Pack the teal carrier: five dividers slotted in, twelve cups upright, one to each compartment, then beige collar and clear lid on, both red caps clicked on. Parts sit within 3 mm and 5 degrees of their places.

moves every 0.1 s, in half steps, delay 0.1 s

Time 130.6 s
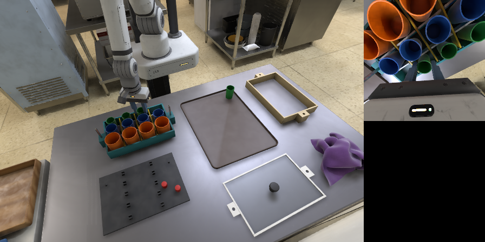C550 R443651390500600500401500516035e447506424

hold
hold
hold
hold
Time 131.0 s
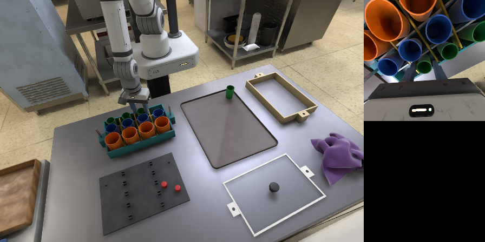C550 R443652390500600500401500516044e447506423

R500478500
R504454501
R529434510
R561432519500500500507
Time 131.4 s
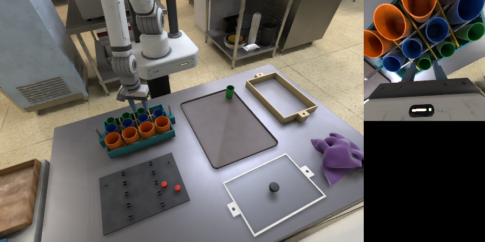C550 R443646390500600500401500516044e447504427

R595452529
R619478534
R631496539
R634500539
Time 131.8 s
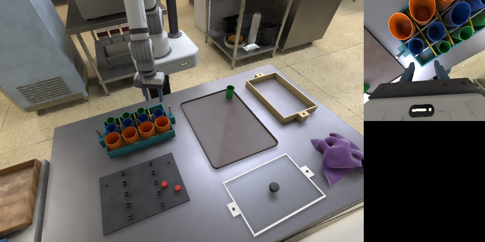C550 R463638396499600500401499516051e457497439

R634500539
R634500539
R635500538
R634502539
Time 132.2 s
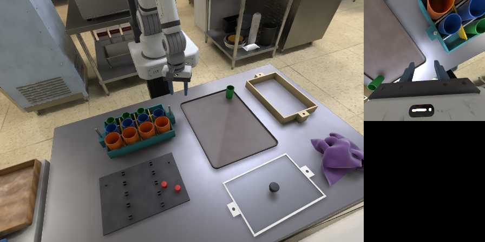C550 R490638405499600500401499516051e470496443

R635502538
R637502539
R637500539
R634500539
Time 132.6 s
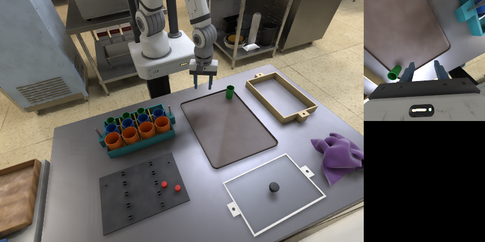C550 R517638413499600500401499516051e484498447

R628500537
R619502534
R594510527
R565516518
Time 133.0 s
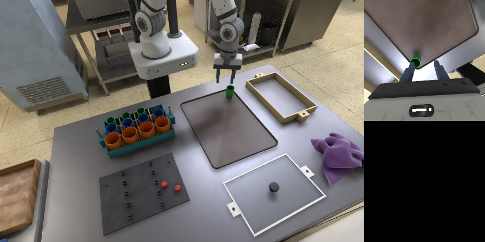C550 R541638420499600500401499516051e496502450

R532514507
hold
hold
hold
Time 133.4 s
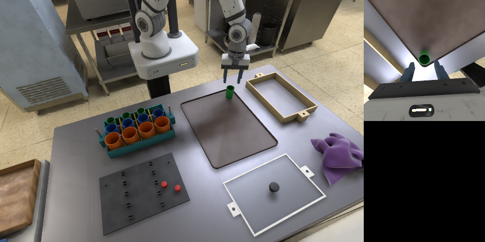C550 R547640422500600500401500516051e502505450

hold
R500518500
R499538499
R499550499
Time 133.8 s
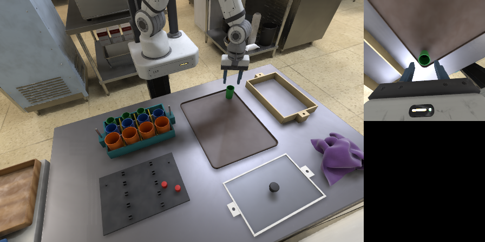C550 R547642422500600500401500516051e503505450

R500548500
R500536500
R500524500
R500512500
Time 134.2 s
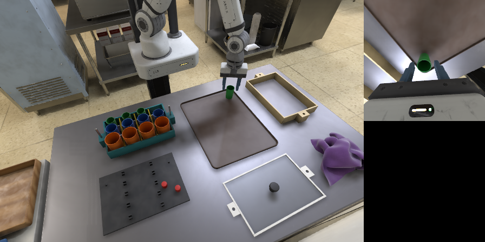C550 R547651422500600500401500516051e508511446

hold
hold
R500500500500500500472
hold
hold
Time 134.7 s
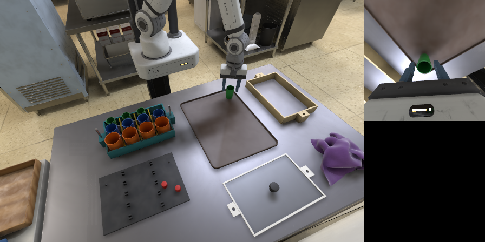C550 R547652422500600500401500516051e509511446

hold
hold
hold
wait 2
R500476500
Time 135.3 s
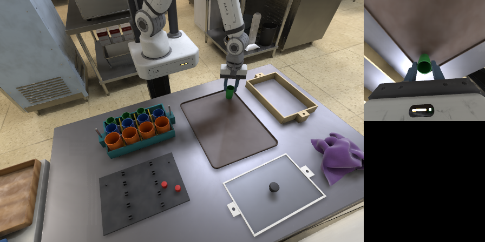C550 R547652422500600500401500516036e509512445

R496450499
R474422493
R445412486
R411424474
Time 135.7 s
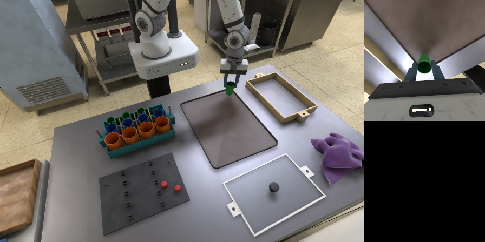C550 R545644421500600500401500516036e503506449

R383450468500500500500
R368474465
R365488462
R362496462
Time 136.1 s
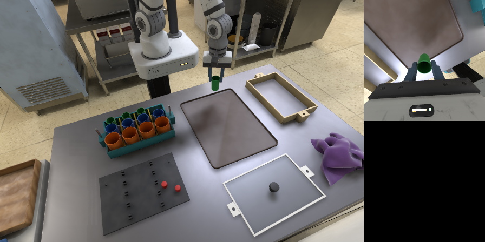C550 R524632415501600500401501516036e485497452

R362500462
R362500462
R362500462
R363502461
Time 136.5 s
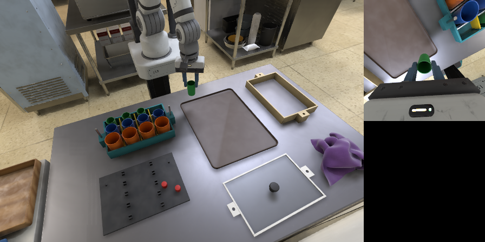C550 R497631407501600500401501516036e472494451

R363502461
R369510463
R381518468
R418534478
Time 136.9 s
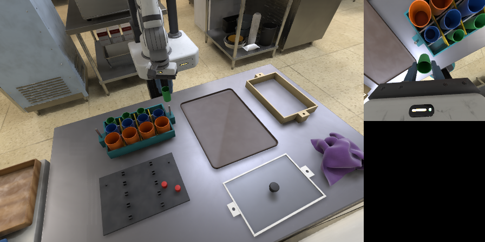C550 R470632400501600500401501516036e461494447

R458544487
R487534494
hold
hold
